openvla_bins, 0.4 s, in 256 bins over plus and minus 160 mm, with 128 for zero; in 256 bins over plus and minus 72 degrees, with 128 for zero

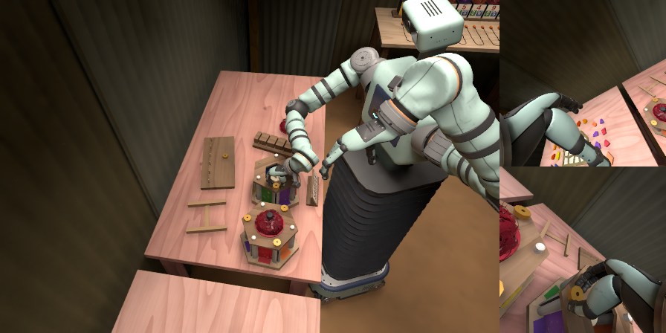R 102 71 1210, 4 65 76, -90 -30 31, 22, tips 12 20 105, 21 56 105, 5 55 105. L 189 -1 599, 3 65 76, 97 -20 14, 81, tips 13 10 103, 18 -89 104, 3 -90 105. Base. Camera 1987, -3 -65 -76

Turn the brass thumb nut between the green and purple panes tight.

128 128 128 128 127 127 116 128 123 128 128 133 128 128 133 128 128 128 128 128 128 128 255 128 128 128 128 128 128 128 128 128 128 128 128
